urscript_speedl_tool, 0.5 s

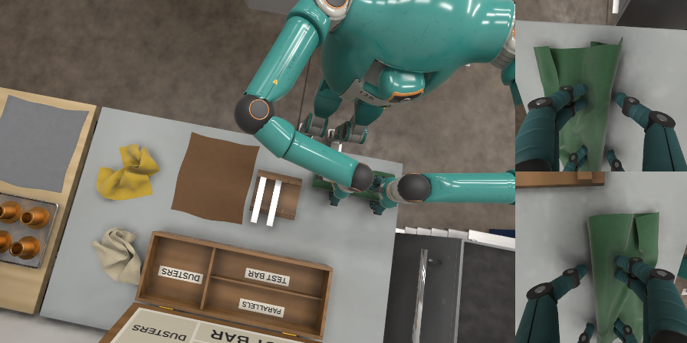R 251 933 105, 0 100 1, 20 -1 98, 38, tips 0 -29 145, 12 27 146, -12 27 146. L 383 933 77, -1 100 0, -20 0 -98, 38, tips 0 28 145, 12 -27 146, -12 -27 146. Base. Camera 1804, 0 99 17, 100 0 0

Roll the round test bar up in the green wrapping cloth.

speedl(in_tool([0.001, -0.001, 0.004, 0.00, 0.00, 0.00]), a=5) # right
rq_move(181) # right
set_thumb([0.000, 0.005, 0.000]) # right
set_index([0.000, -0.004, 0.000]) # right
set_middle([0.000, -0.005, 0.000]) # right
speedl(in_tool([0.000, 0.001, 0.004, 0.00, 0.01, 0.01]), a=5) # left
rq_move(182) # left
set_thumb([0.000, -0.006, 0.000]) # left
set_index([0.000, 0.005, 0.000]) # left
set_middle([0.000, 0.006, 0.000]) # left
set_base([0.000, 0.000, 0.000])
